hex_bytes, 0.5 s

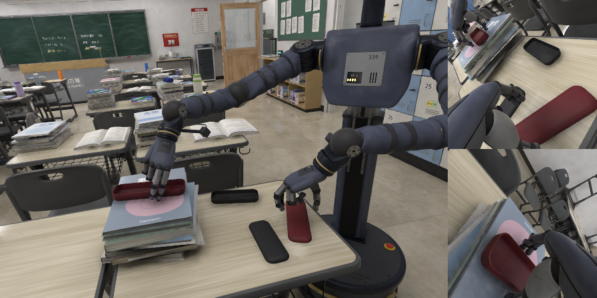R -209 375 667, -37 93 -3, 6 0 -100, 75, tips 16 1 124, 24 91 126, 6 91 126, -10 43 59, -22 40 54. L 179 443 638, 1 100 2, 98 -1 -20, 74, tips 15 -2 124, 23 -91 125, 6 -91 125, -10 -40 66, -22 -39 60. Camera 1267, -2 38 93, 100 7 0

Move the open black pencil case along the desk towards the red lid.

7C78046E18008008003B37FA82080D8017F18028008008008017E885180C7F082D8008008008008008003B8800800800800800800800800800800800800800800800
